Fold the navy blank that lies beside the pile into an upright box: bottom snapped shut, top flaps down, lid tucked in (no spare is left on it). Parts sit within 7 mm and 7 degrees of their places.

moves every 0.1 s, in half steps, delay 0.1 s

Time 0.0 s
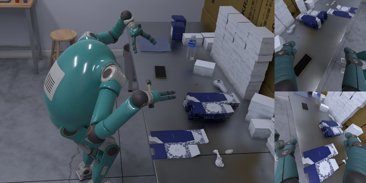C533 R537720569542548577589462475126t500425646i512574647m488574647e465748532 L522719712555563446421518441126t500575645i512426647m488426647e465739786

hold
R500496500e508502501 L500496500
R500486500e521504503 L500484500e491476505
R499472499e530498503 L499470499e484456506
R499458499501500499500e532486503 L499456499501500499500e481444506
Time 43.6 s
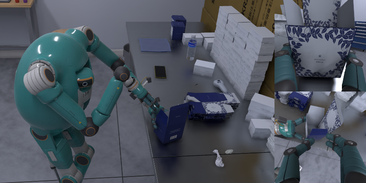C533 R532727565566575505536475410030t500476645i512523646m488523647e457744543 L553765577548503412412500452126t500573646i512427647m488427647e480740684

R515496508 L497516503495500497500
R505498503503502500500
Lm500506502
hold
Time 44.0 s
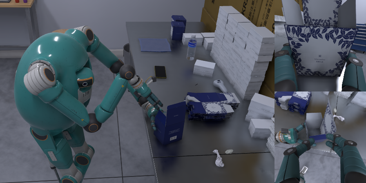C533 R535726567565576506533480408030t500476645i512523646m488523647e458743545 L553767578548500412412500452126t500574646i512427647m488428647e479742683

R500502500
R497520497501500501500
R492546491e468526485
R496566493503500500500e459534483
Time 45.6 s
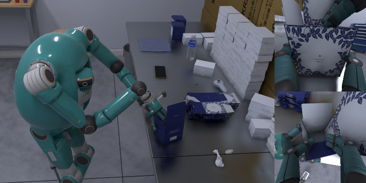C533 R550747573564577508533482407030t500476645i512523646m488523647e455745546 L553767577548500412412500452126t500574646i512427647m488428647e479742683

R541420522
R563434532
R582458542e566426517
R589484547
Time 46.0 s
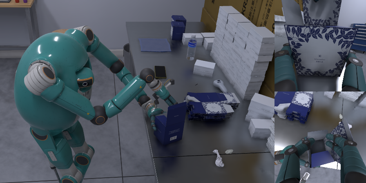C533 R563733580563577508533482407030t500476646i512523646m488523647e469731550 L553767578548500412412500452126t500574646i512427647m488428647e479742683

R587504544501500499500
R554530527
R510552505
R467548481
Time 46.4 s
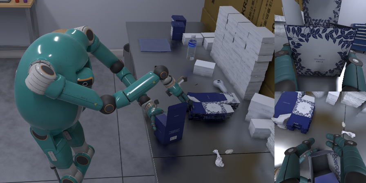C533 R574739586563577508533483407030t500476646i512523646m488523647e474723553 L553767578548500412412500452126t500574646i512427647m488428647e479742683

R437522468
R433516463
R445528471
R466544482499500501500
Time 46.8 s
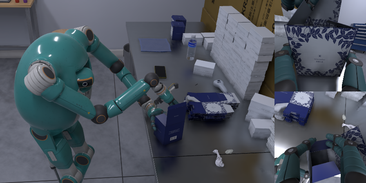C533 R561744579564576509533483407030t500476646i512523646m488523647e464737550 L553767578548500412412500452126t500574646i512427647m488428647e479742683

R482552492
R493540495
hold
R496494496t500498500
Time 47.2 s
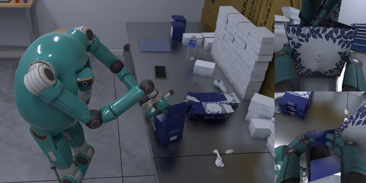C533 R559750578564576509533483407028t500478645i512523646m488523647e459741549 L553767578548500412412500452126t500574646i512427647m488428647e479741683

R491466492t500497500e509494492
R485434492496502498500t500498500
R481416490492506499500t500498500i500501500m500502499
R479414489485510498500i500502500
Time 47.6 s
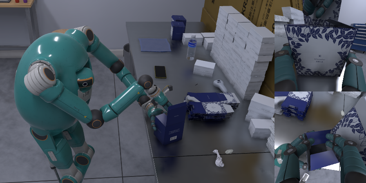C533 R555739576564577505531480407031t500476645i512523646m488523647e462738549 L553767577548500412412500452126t500574646i512427647m488428647e479742683

R482414489476516497500t500498500
R484420488473518497500t500498500i500503500m500503500
R485426486472520495500t500498500
R496446477473520494500t500497500i500503500m500503500
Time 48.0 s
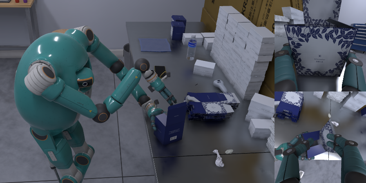C533 R551721573566573483518462409036t500473645i512526646m488526646e469730551 L553767578548500412412500452126t500574646i512427647m488428647e479742683

R506470468474518491500e521478484
R512488462475516490500t500498500i500502500m500502500
R515494465481514490500
R510498478489508494500t500499500m500501500
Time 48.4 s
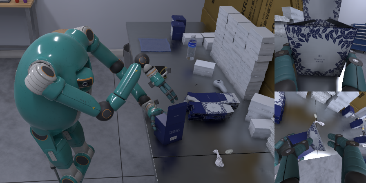C533 R554717565567564462504446416040t500471645i512528646m488528646e472727547 L553767577548500412412500452126t500574646i512427647m488428647e479742683

R505500493496504498500
hold
R500500500500500500500
hold
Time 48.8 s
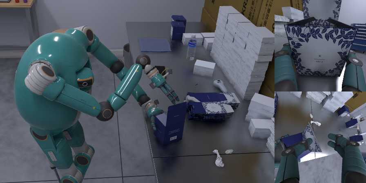C533 R554717564567563460502444417041t500470645i512528646m488528646e472727547 L553767577548500412412500452126t500574646i512427647m488428647e479742683

hold
hold
hold
hold
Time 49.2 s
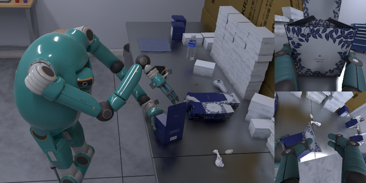C533 R554717564567562460502444417041t500470645i512528646m488528646e472727547 L553767577548500412412500452126t500574646i512427647m488428647e479742683

hold
hold
hold
R500504500
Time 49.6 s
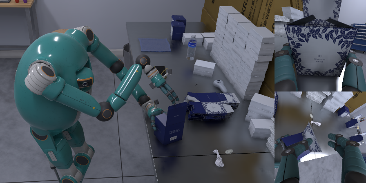C533 R554717564567562460502444417041t500470645i512528646m488528646e472727547 L553767577548500412412500452126t500574646i512427647m488428647e479742683

R500524497496502498500
R502544493490506495500
R502544493485510492500
R501530499481514490500t500501500
